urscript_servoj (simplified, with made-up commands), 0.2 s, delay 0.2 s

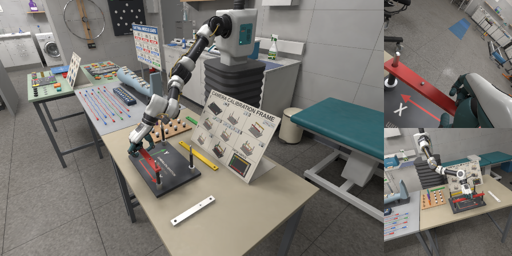R joints 17 49 53 15 -61 63, 374 -738 914, 1 1 -100, 19 -98 0, 22, tips 17 20 106, 17 72 108, 6 43 68, -9 40 60, -21 38 56. Torso joints 449. Base. Camera 1117 -835 1466, -78 35 -52, 43 90 -4
servoj([0.2961, 0.8569, 0.9299, 0.2538, -1.0600, 1.0934])
rq_move(196)
set_thumb([0.017, 0.020, 0.106])
set_index([0.017, 0.072, 0.108])
set_middle([0.006, 0.043, 0.068])
set_ring([-0.009, 0.040, 0.060])
set_little([-0.021, 0.038, 0.056])
set_torso([0.449])
set_base([0.000, 0.000, 0.0000])

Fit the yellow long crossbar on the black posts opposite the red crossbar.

servoj([0.2918, 0.8613, 0.9385, 0.2585, -1.0655, 1.0953])
rq_move(199)
set_thumb([0.016, 0.021, 0.106])
set_middle([0.006, 0.043, 0.073])
set_ring([-0.009, 0.040, 0.065])
set_little([-0.021, 0.039, 0.059])
set_base([0.000, 0.000, -0.0005])
